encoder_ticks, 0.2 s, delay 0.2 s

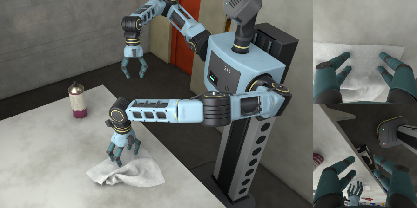R joints -22 113 35 120 -58 77 54, 403 -252 143, 7 25 -97, -97 26 0, 43, tips 19 -30 131, 19 29 131, -19 29 131, -19 -29 131. L joints 105 10 -120 61 -64 75 -114, 572 72 15, 0 1 -100, -93 -38 0, 65, tips 19 40 131, 19 -41 131, -19 -41 131, -19 40 131. Torso joints 659. Camera 791 780 847, -34 -70 -62, -91 42 3
1799,3330,2445,3408,1391,2923,2667,43,19,-30,131,19,29,131,-19,29,131,-19,-29,131,3241,2160,687,2745,1324,2899,754,65,19,40,131,19,-41,131,-19,-41,131,-19,40,131,659

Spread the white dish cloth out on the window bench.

1799,3331,2445,3407,1391,2923,2666,44,19,-30,131,19,30,131,-19,30,131,-19,-30,131,3253,2107,678,2765,1346,2878,1057,64,19,40,131,19,-40,131,-19,-40,131,-19,40,131,659
